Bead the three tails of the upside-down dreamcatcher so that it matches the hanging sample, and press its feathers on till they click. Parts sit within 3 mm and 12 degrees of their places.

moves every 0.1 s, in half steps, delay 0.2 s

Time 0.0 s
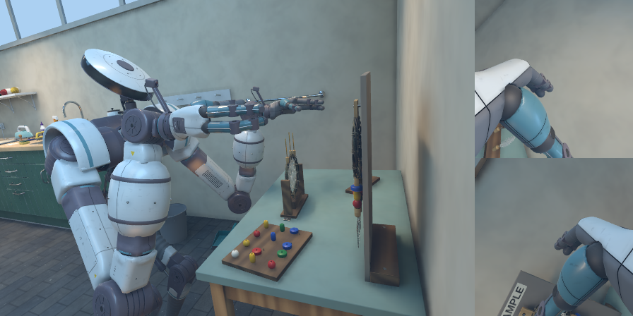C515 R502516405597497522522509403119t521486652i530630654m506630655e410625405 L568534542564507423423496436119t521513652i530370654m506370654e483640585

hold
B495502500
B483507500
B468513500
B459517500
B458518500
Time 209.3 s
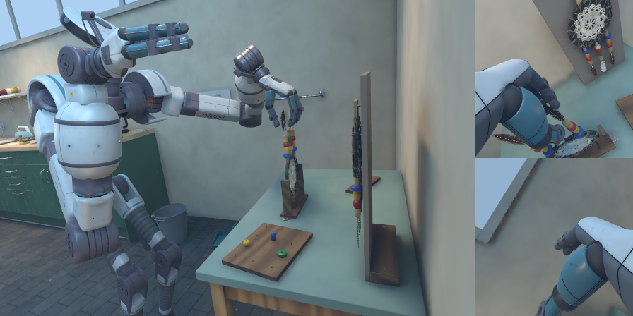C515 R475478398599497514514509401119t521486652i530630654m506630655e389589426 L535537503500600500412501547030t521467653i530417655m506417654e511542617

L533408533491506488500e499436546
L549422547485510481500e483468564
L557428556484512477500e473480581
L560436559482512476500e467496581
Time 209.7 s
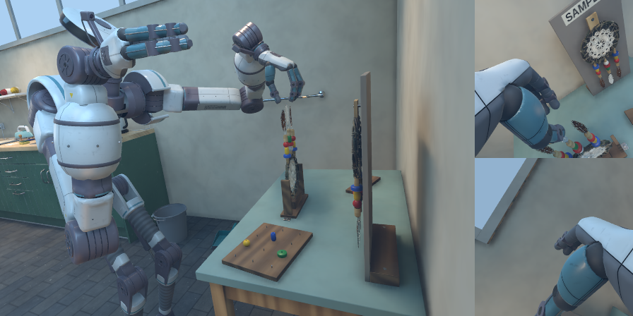C515 R475478397599497514514509401119t521486652i530630654m506630655e389589426 L540517507506600496413508550030t521467653i530417655m506417654e514525620

L560436557481512474500e464502579
L557438556483512473500
L557436554483512475500
L554434552484512477500
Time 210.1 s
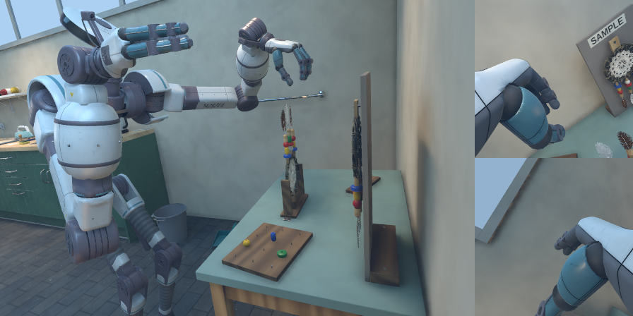C515 R475478398599497514514509401119t521486652i530630654m506630655e389589426 L553503518523596482421529555030t521467653i530417655m506417654e508523636

L552436549484510479500
L540450537488506485500
L527468524491504490500
L513486511
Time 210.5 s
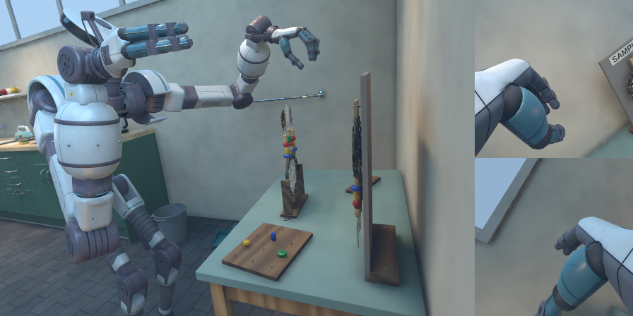C515 R475478398599497514514509401119t521486652i530630654m506630655e389589426 L565489528535589470432546557030t521467653i530417655m506417654e501520649

L505496503
L502500500500500498500
hold
hold
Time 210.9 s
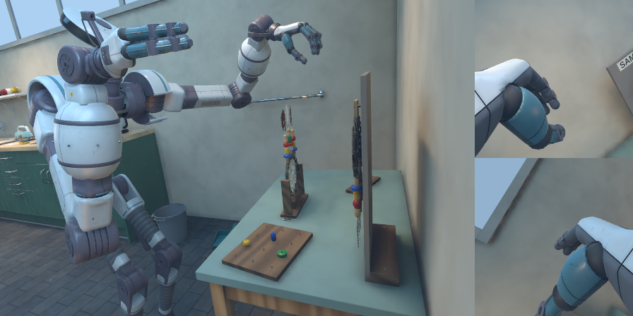C515 R475478398599497514514509401119t521486652i530630654m506630655e389589426 L568486530538587467434550556030t521467653i530417655m506417654e499519652

hold
hold
hold
hold
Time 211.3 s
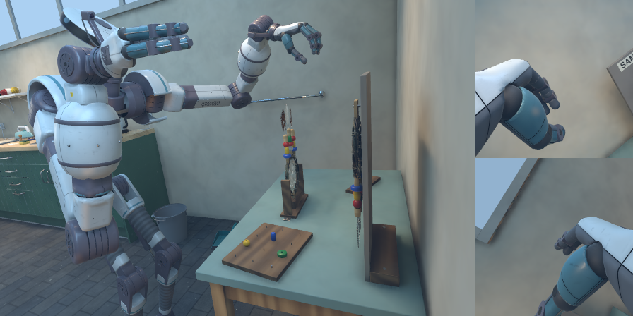C515 R475478398599497514514509401119t521486652i530630654m506630655e390589426 L568486530538586467434550556030t521467653i530417655m506417654e499519652

hold
hold
hold
hold
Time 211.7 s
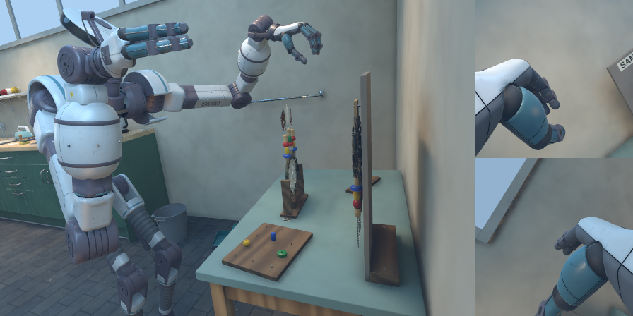C515 R475478398599497514514509401119t521486652i530630654m506630655e390589426 L568486530538586467434550556030t521467653i530417655m506417654e499519652

done
